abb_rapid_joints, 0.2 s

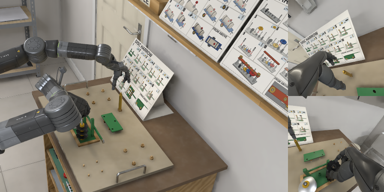R joints 126 25 -106 121 -111 89 -31, 482 -55 186, 30 30 -91, 71 -71 0, 21, tips 15 22 124, 16 71 126, 7 45 63, -10 43 56, -22 42 51. L joints 114 2 -115 37 90 -65 58, 740 92 187, 2 -5 -100, -94 -35 0, 79, tips 15 4 125, 20 -100 126, 4 -79 123, -10 -41 66, -21 -39 59. Torso joints 213. Base. Camera 64 -1255 1157, 43 70 -56, 88 -46 9
T_ROB_R: MoveAbsJ [125.6,24.6,-105.7,120.6,-110.6,89.5,-30.8], vmax, fine, tool0;
T_ROB_R: g_MoveTo 21.1;
T_ROB_R: Set_thumb [15.0,22.0,124.4];
T_ROB_R: Set_index [15.8,71.0,125.9];
T_ROB_R: Set_middle [6.5,45.3,62.5];
T_ROB_R: Set_ring [-10.1,42.6,55.7];
T_ROB_R: Set_little [-22.2,42.2,50.8];
T_ROB_L: MoveAbsJ [113.7,2.4,-114.7,36.6,90.1,-65.5,58.3], vmax, fine, tool0;
T_ROB_L: g_MoveTo 79.0;
T_ROB_L: Set_thumb [15.1,4.4,124.9];
T_ROB_L: Set_index [20.3,-100.3,125.9];
T_ROB_L: Set_middle [3.8,-79.1,123.4];
T_ROB_L: Set_ring [-9.9,-40.6,65.6];
T_ROB_L: Set_little [-21.0,-39.3,59.3];
Set_torso [212.8];
Set_base [0.0,0.0,0.0];

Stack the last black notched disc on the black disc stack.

T_ROB_R: g_MoveTo 6.0;
T_ROB_R: Set_thumb [16.0,34.1,121.8];
T_ROB_R: Set_index [17.0,58.4,123.0];
T_ROB_R: Set_middle [6.6,44.5,63.3];
T_ROB_R: Set_ring [-10.6,42.1,56.4];
T_ROB_R: Set_little [-21.5,41.3,51.4];
T_ROB_L: g_MoveTo 96.0;
T_ROB_L: Set_thumb [15.1,11.6,123.2];
T_ROB_L: Set_index [23.3,-105.6,124.4];
T_ROB_L: Set_middle [5.8,-105.1,125.4];
T_ROB_L: Set_little [-20.8,-39.2,59.3];
Set_base [-0.1,0.0,0.0];
